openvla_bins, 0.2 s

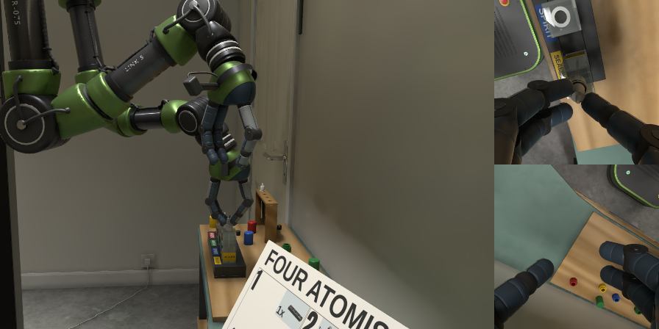R -28 -13 761, -3 99 17, -69 -14 71, 38, tips 0 -28 145, 12 27 147, -12 27 147. L -41 118 1023, -3 99 17, 98 6 -19, 6, tips 0 13 145, 12 -11 147, -12 -10 146. Base. Camera 1251, 3 -99 -16

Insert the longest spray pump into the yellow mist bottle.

128 128 128 128 128 128 78 128 128 128 128 128 128 128 128 128 128 128 128 128 128 128 21 128 131 129 128 125 128 128 126 128 128 128 128
